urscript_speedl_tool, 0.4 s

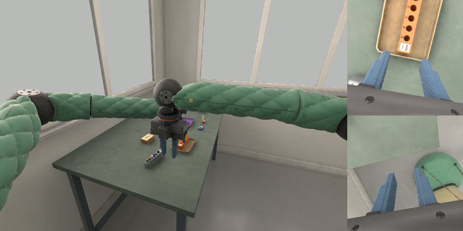R -16 328 462, 0 100 0, 92 0 -38, 28. L 30 454 759, 14 94 31, 91 0 -41, 46. Camera 540, 0 38 92, 100 0 0

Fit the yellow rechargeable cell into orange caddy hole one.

speedl(in_tool([0.001, 0.000, 0.001, 0.00, 0.00, 0.00]), a=5) # right
rq_move(190) # right
speedl(in_tool([0.000, -0.001, -0.092, 0.00, 0.00, 0.00]), a=5) # left
rq_move(148) # left
